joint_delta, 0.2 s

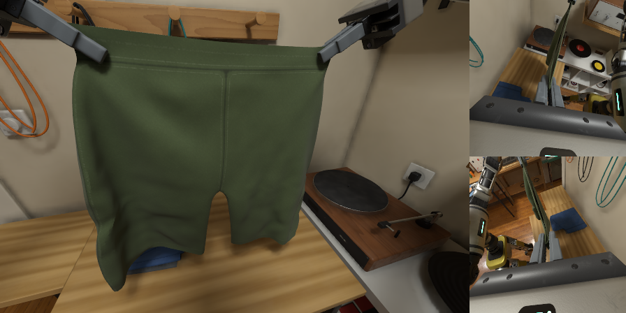R joints -26 130 39 67 -5 91 -68, 444 -268 1352, 11 81 -57, 99 -13 0, 8. L joints 118 43 -74 83 -45 80 -26, 438 90 1353, 11 -78 -62, -99 -14 0, 4. Torso joints 440. Base. Head -14 29. Camera 128 -22 1341, 85 -22 -48, -25 -97 0

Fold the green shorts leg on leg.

R500500499496499504500497 L499502501500501501497501
